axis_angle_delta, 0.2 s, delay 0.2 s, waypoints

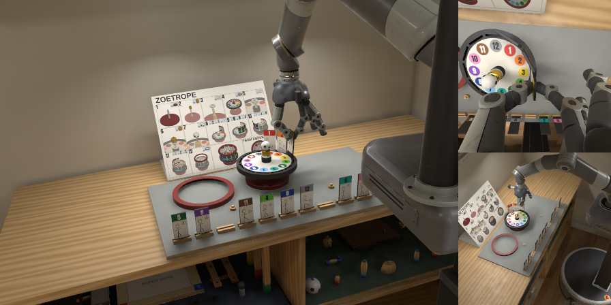R 660 151 920, 0 -3 -100, 13 -99 3, 0, tips 0 -12 175, 30 95 176, 0 8 177, -30 95 176. Base. Camera -548 529 1414, 91 -13 -40, -17 -98 -7

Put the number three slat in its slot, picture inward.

position: 0.0 -0.1 -1.3; rotation: -0.93 0.34 0.14 0.6; thumb: 0.0 2.1 -1.0; index: 0.0 0.0 0.0; middle: 0.0 -3.1 -1.9; ring: 0.0 0.0 0.0
base: 0.0 0.0 0.0
